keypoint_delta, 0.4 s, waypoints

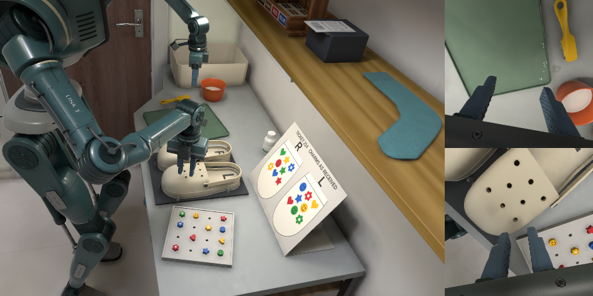R -31 754 851, 0 100 0, 98 0 -20, 24. L -35 688 1319, 0 100 1, 3 -1 100, 60. Base. Camera 868, 6 61 79, 99 -10 0

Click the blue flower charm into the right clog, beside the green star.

R496515392501501497502500505 L500500500
